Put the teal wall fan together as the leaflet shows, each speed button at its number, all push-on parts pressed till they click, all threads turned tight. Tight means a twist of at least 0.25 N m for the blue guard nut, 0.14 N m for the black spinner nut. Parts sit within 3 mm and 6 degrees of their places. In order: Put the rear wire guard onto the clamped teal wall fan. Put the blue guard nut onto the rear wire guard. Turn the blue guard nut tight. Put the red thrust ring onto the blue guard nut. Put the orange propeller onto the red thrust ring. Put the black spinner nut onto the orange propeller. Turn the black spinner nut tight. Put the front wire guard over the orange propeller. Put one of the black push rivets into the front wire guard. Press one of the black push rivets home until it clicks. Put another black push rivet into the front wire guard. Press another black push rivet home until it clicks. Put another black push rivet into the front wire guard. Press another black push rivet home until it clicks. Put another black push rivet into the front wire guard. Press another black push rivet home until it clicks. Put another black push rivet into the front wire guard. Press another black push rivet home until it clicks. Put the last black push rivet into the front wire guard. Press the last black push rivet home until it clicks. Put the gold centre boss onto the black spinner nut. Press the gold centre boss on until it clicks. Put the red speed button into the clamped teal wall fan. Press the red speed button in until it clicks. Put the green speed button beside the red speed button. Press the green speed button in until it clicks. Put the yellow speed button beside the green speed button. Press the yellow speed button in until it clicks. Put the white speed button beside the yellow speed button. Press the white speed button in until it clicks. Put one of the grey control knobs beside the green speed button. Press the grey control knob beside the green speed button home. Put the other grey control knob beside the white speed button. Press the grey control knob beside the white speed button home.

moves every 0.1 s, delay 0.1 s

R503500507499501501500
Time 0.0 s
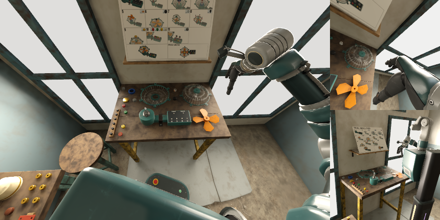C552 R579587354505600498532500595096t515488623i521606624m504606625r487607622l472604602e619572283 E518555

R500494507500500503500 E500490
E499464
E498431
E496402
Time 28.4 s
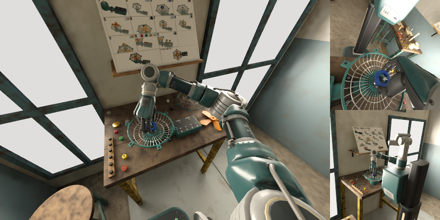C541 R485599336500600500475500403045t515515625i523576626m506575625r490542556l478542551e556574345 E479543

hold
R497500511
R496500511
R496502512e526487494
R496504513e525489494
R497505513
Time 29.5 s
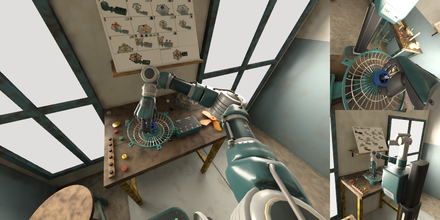C541 R485601337500600500475500403045t515515625i523576626m506575625r490542556l478542551e556574345 E479543

R497505511
R497506512
R497506512
hold
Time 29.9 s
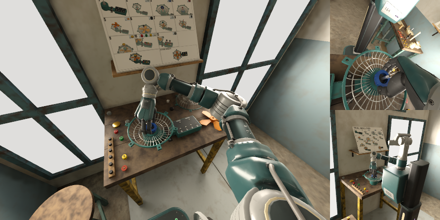C541 R485603337500600500475500403045t515515625i523576626m506575625r490542556l478542551e557575345 E479543

hold
hold
R497504513t500522496m501490497r500501500
R497506513499507499500t500520496m501491497
R497506513498526499500i499489498
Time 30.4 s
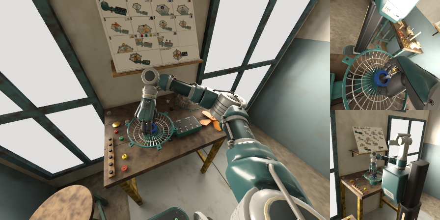C541 R485604337500600500475500403045t514515624i523576626m506575625r490543556l478542551e557576345 E479543

R497503512499547499500t502518497
R497502511499560500500i498489498m500491498e572485472
R497502509499562500500t502517497
R497502508499560500500m500491498
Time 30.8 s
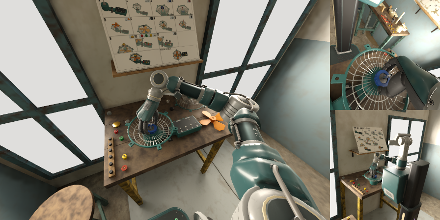C541 R485605337501600500432501427045t514516624i524576625m507575625r490543556l478542551e568576341 E479543

R497503506500557500500i498490498
R498504504500554500500
R498504504500552501500
R498504504500551501500t504518498m500493499
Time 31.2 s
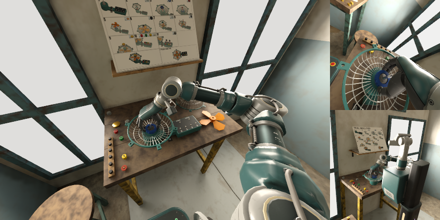C541 R485605337502600499400502505045t512515624i523575625m507574625r490543556l478542551e583572334 E479543

R498504504500551500500e511498492
R498503504500548500500t504514499i499494500m500495499e499507500
R498503504500531501500t501504500i500498500m500498500e501505498
Rt499500500i500501500m500501500
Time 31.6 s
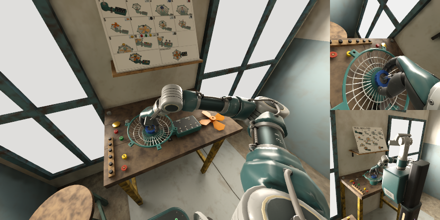C541 R485604338501600500424501565046t513514624i523575625m507574625r490543556l478542551e580576335 E479543

R498502502499496500500t499499500
R498502502499487500500t499499500i500502500m500502500
R497500502500483500500t499498500i500502500m500503500
R496499501500482500500t499496500i500505500m500507500r500499501l500499501
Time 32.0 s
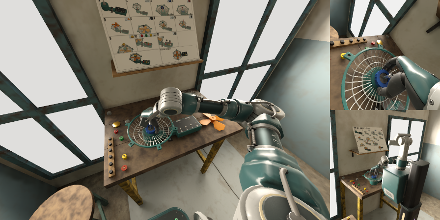C541 R485606338501600499422501562050t513512624i524578625m507576625r490543556l478542551e582577334 E479543

R496498502499483500500t501497500i500505500r500500503
R497498502499483500500t502499500r500498506l500499504
R498498502499478501500t502501500r500499503l501497505
R498498502499465501500r500497504l501498505
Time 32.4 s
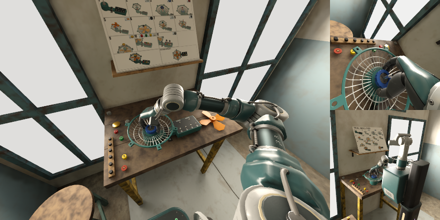C541 R485606338501600499409502542059t513509624i524583625m507583625r490542559l478541553e583576333 E479543

R498497505499454500500m499501500r500498504l501499504
R497497508500448501500
R497497509500446501500l500500502
R499498509499445501500r500501501
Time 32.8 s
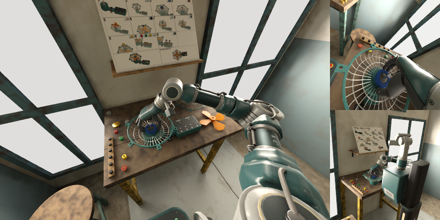C541 R485605338501600499401501485059t514510624i524583625m506583625r490539564l479539558e580578335 E479543

R499498510499445501500t501502500i500497500m500498500r500501501e485492510
R498499510499457501500t501505500i500495500m500495500
R498500511500471501500i500495500
R499501511500481500500t500504500i500495500m500495500
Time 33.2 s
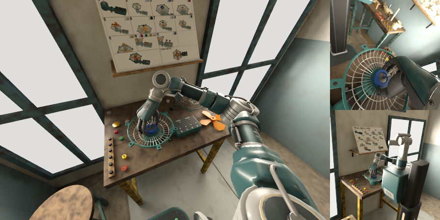C541 R485604337500600499437499422054t515512624i524580625m506581625r490540566l478539559e566579341 E479543

R498501511500483500500t500499500i500499500m500495500
R497501511499484500500i500501500m500495500
R497501512499484500500t500505500i500498500m500499500
R498501512499490500500t500512499i499494500m500497499r500500497l501501498
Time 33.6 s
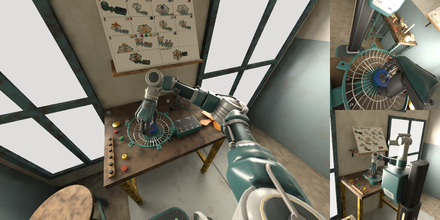C541 R485605337500600499463499407050t515513625i524578625m506576625r490540566l478539559e558580343 E479543

R498501512499500500500t501517497i499492499m500494498
R498501511499523499500t501514498r500500497l501500497
R498501510499546499500t501515498i499490499m501491498r500500497l500500498e560488481
R498501509499559499500t502515498r500500497l500500498e572485474
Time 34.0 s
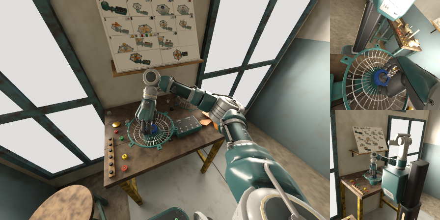C541 R486605337500600499465500406045t515517624i524577625m505576625r490540563l479540557e558580343 E479543

R498501508499561500500r500500497l500500498
R497501506499560500500r500500497l501501498
R497501505500559501500
R497502502500557501500t504516497r500501498l500501498
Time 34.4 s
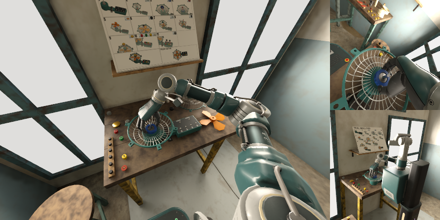C541 R485604338502600499405502468044t514517625i524576626m506576625r490540559l479540554e579577335 E479543

R497502502500554501500
R497503502499553501500e522490485
R497503503499554501500m500492498r499501499l500501498e506503494
R496502503500547501500t503510499i499495499m500495499r500501499l500500499
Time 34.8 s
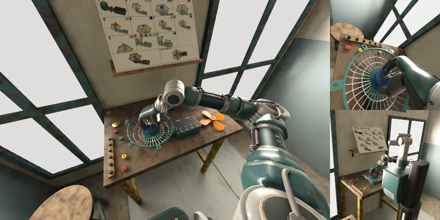C541 R485605338502600500405502532044t514516624i524576626m506575625r491541557l479541552e583576333 E479543

R496501503500528501500t500502500i500499500m500499500r500500501l500500501
Rt499500500i500501500m500501500r500499501
Rt499500500i500503500m500503500
R496501501t500499500i500503500m500503500
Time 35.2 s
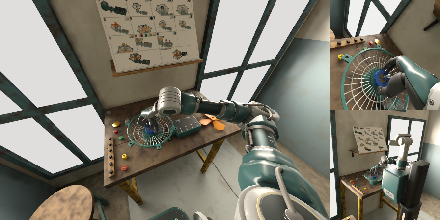C541 R485605338501600500428501569047t513514624i524576625m506575625r490541558l478541552e579580335 E479543

Rt500499500i500503500m500504500
R496499501500492500500t501495500i500506500m500506500r500500502l500500501
R496499501499473500500t502496500r500498503
R497499501499456500500t502498500r500499505l501498503
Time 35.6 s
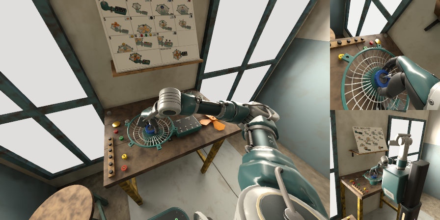C541 R485605338501600500425501566054t513511624i524580625m506580625r490541558l478541553e580580334 E479543

R498498502499448501500r500500504l501498504
R497496504499447501500t500501500r500501503l500499502
R497496507499445501500t500501500r500501503l500500502
R497497509499443501500r500500502l500500502
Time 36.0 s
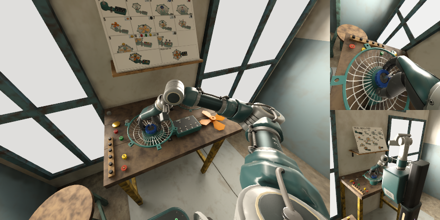C541 R485605338502600499400502506059t515509624i524583625m506583625r490540564l479539557e581580333 E479543

R498499509499443502500r500500502
R499499510499443502500t500502500i500498500m500498501l500500502
R499500511499443501500t500505500i500495500m500496501
R498500512500446501500t500505500i500495500m500495500
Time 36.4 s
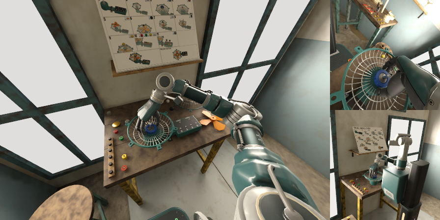C541 R485605337500600499427499432058t515510624i524583625m506583625r490540566l478539559e568583339 E479543

R497501511500464500500t500505500i500495500m500495500
R498502512500488500500t500504500i500499500m500495500
R499502511499520499500t500499500m500495500
R499502510499545499500t500502500i500497500m500498500e560490482
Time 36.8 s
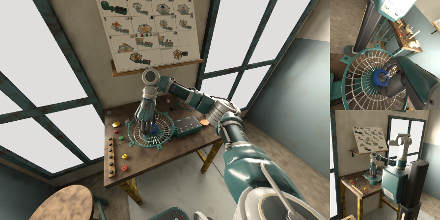C541 R485604337500600499471499404048t515515625i524580626m506577626r490540566l478539560e557584343 E479543

R498502509499559499500t501509499i499494499m500495498r500500498l501500498
R497501508499562500500t501515498i499492499m500492498r500500497
R497501507499562500500t501515498i499492499m500491498l501500497
R497501506500561500500t501516497i499492499m500490498r500500497
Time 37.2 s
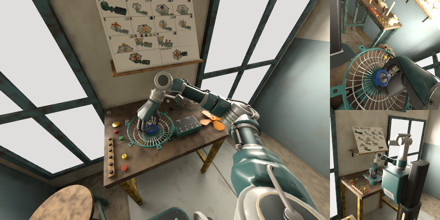C541 R485605338501600499413501450046t515517624i524578625m506577625r490540564l479539558e574582337 E479543

R497502503500559501500r500500497l500500497
R497503503500556501500r500500497
R497503503500555501500m499492498r500500497l500500498e522492487
R497502504500556501500l500500498
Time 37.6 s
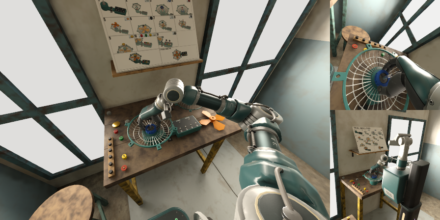C541 R485605338502600499402502518045t514517624i523577625m507576625r490540561l479539555e582580333 E479543

R497502504500544501500t501508499i500497500m500496499r500500499l500500499
R497502504500523501500t500501500i500501500m501500500r500500502l500500501
R497501503500502500500t500499500i500502500m501502500r500500502
R497501502500489500500i500503500m500503500
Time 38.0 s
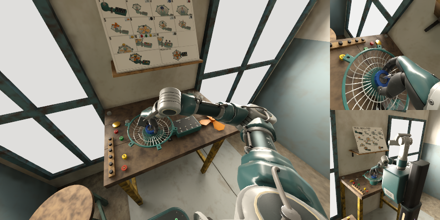C541 R485605338500600499428501569048t514514624i523577625m507576625r491540560l479539554e579582334 E479543

R497500502500483500500t500499500i500503500m500503500
R497499501499481500500t500498500i500504500m500504500
R497498502499481500500t500496500i500504500m500505500r500500502l500500502
R497498502500482501500
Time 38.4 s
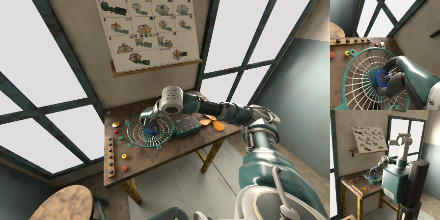C541 R485606338501600499414501551054t514512624i523581625m507581625r491540561l479539555e581582333 E479543

R497498502500478501500t501499500r500500502
R497498503499465500500r500500502l500500502
R497497506499454500500
R497497508499447501500r499500502l500500502
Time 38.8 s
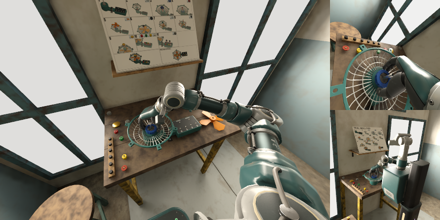C541 R485606338502600499402502522058t515510624i523583625m507583625r491540564l478539557e582582332 E479543

R499498508499444501500
R499499509499442501500
R498499510499445502500t500503500i500497500m499498500l501500501
R498500510499458501500t500506500i500495500m499495500
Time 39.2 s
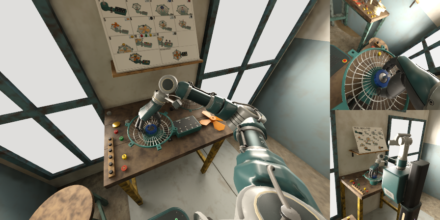C541 R485605338501600499415500447058t515510624i523583625m507583625r490540565l478539559e571585337 E479543

R499501511499473501500i500495500
R499502511499481500500t500505500i500495500m500495500
R498502511499483500500t500499500i501500500m500496500
R497501511500483500500m500496500e508488501
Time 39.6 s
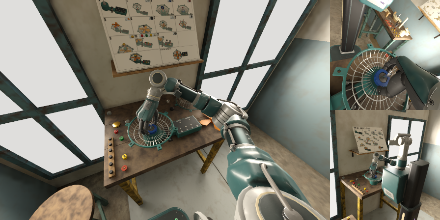C541 R485605338500600498451499413049t515515624i524580625m506578625r490540566l479539560e560586341 E479543

R497501511499485500500t500505500i500498500m500499500l500500499e512484501
R497501511499491500500t500512499i499494500m500496499r500501498l500500497e517482500
Rt501517497i499492499m500493498r500500497e521484498
Rr500500497l501500497
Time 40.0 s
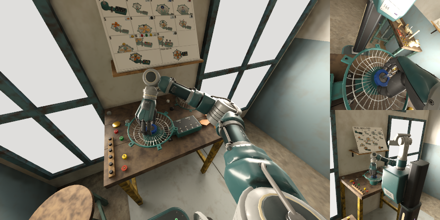C541 R485605337500600499473499404047t516516624i524578625m506577625r490540565l479539558e555583343 E479543

Rt500516497i499492499m500491498r500500497
Rr500500497l501501498
Rr500500497l500501498
R497501512499507500500r500501497l500500498
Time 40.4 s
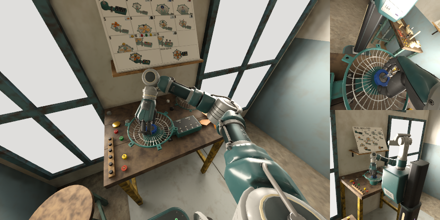C541 R485605337500600499474499403045t515517624i524577625m505576625r490540561l479540555e555582344 E479543

R498501511499526499500m501492498r500501497l500500498
R498501510499547499500
R498501509499558500500r500501498l500501498
R497501508499560500500e569484471
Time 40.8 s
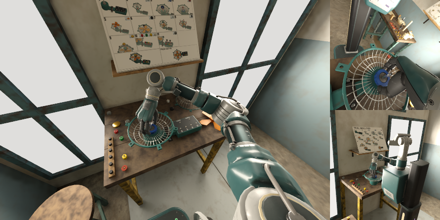C541 R486605337501600500447500415045t514517624i524577625m506576625r490541558l478540553e562582342 E479543

R497501507499560500500e566479469
R496501505500559500500t503516497r500501499l500501499
R497502503500555500500
R497502502500553501500
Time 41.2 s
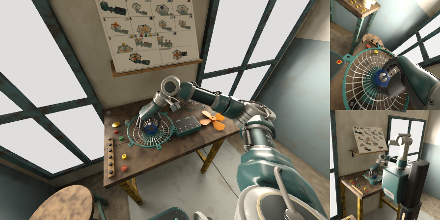C541 R485605338502600499402502480045t514516624i524577625m506576625r490542556l478541551e578579335 E479543

R497502502500553501500e521494486
R497502503500555500500e503509496
R496502504500545501500t502509500i500497500m500497500
R496502504500525501500t501500500i500499500m500499500
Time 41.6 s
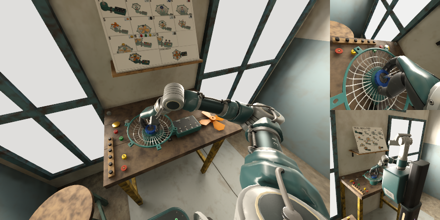C541 R485605338501600499419501559046t513515624i524576625m506575624r490542556l478542551e579583334 E479543

R496502503500496500500t500499500i500502500m500501500
R497502502500468499500i500503500m500502500
R497500502500451499500t501500500i500503500m500503500
R497497503499446500500t500498500i500503500m500503500
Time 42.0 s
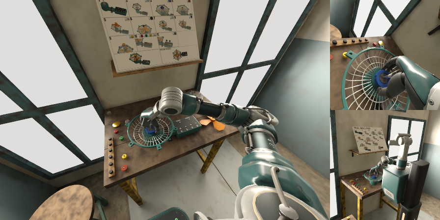C541 R485606338501600500411501546050t513513624i524578625m506577625r490542556l478542551e582583332 E479543

R497496506499446501500t501497500i500505500m500506500r500500503l501499503
R498496508499445501500m500505500r500499503l500499503
R498498509499443501500t501499500r500498507l501498506
R498499509499443501500r500499505l500499503
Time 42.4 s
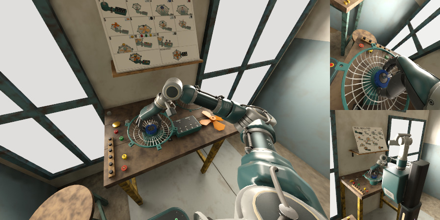C541 R485606338501600499402501481057t514510624i524582625m506582625r490542558l478541553e577584334 E479543

R499500510499443501500t501505500i500496500m500496500r500499506l501499505
R499500511499444501500t500506500i500494500
R498501511499450501500m500496500e482485511
R498501512500471501500t500504500i500495500m500496500e501481505
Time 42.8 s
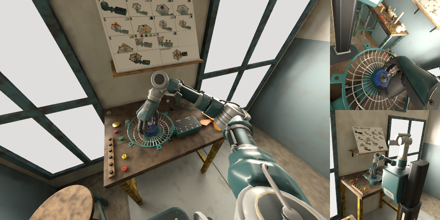C541 R485605337500600499447499415051t515514624i524579625m506580625r490540565l479539559e560586341 E479543

R498502512500498500500t500504500i499500500m500496500e523482498
R499502511499529499500t500499500m500501500e547488488
R499502510499550499500t501505500i499496500m500498500r500501499e562493479
R498501509499560499500t501511499i500493500m500494499r500500497l500500497e568494473
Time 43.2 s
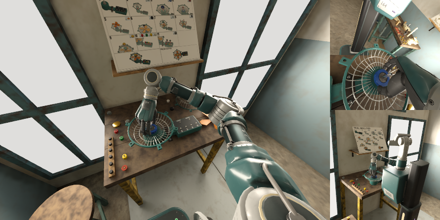C541 R485605338500600499460499408048t514516624i523579625m506579625r490540566l479539559e559582343 E479543

R497501507499562500500t501515498i500492499m500492499
R496501506500562500500i499492499r500500497
R496501504500560501500t502516497i499491498m500492498r500500497l501501498
R497502502500557501500i499491499r500500497l501501498
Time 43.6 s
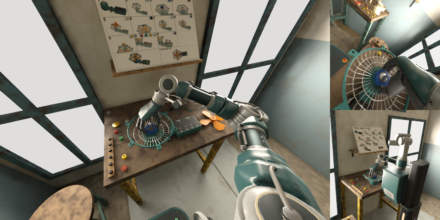C541 R485605338502600499406502466045t514517624i524577625m506577625r490540563l479539557e575582336 E479543

R497502503500555501500i499492499r500500497l500501498
R497502503500555501500t504517497i499493499m500494499r500500497l500500498e514498490
R497501504500554501500t504514498i499495499m500495499
R497501504500538501500t502505500i500498500m500498500r500500501l501500500
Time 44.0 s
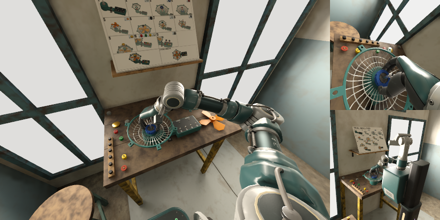C541 R485605337502600499409502541045t512516624i524575625m506576625r491540559l479541554e581582333 E479543

R496501504500514501500t500499500i500501500m500501500l500500501
R497501503500484500500i500502500m500502500
R497501502500460499500t500499500i500503500m500503500l500500501
R498499502500448500500i500503500m500503500
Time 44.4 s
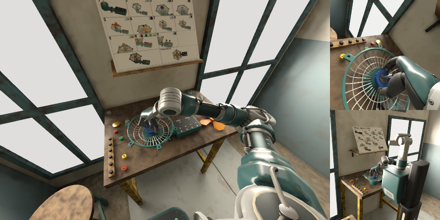C541 R485606338500600499422501562048t512514624i524576625m506577625r491540560l479540554e580584333 E479543

R497497504499446501500t500496500i500505500m500505500r500500501
R497496507499446501500t502496500i500505500r500500502l500499502
R497497509499444501500r499501503l500498503
R498499509499443501500t502499500i500501500r499501503l500499504
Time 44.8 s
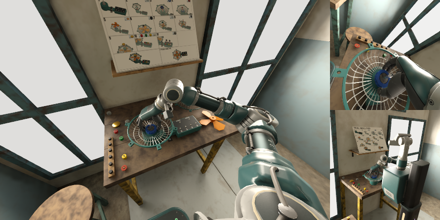C541 R485605338501600499401501483058t513510624i524583625m506583625r491540562l479540556e576585335 E479543

R499499510499443501500t501502500i500499500r500500504
R499499510499443501500t501506500i500494500m500496500
R499501511499443501500e477487513
R498502512500458501500t500505500i500495500m500496500e490480509
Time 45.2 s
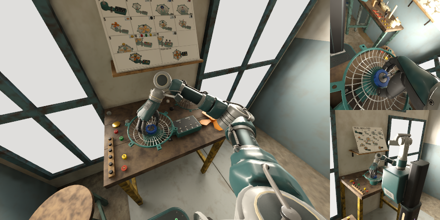C541 R485605337500600498446499416052t515513624i524580625m506581625r490540566l478539559e559586342 E479543

R498501512500480500500t500504500i500499500m500496500
R499501511499511499500t500499500i499500500m500496500
R499502510499539499500t500499500i500499500m501500500
R498502510499556499500t501506500i500496500m500498500r500500499
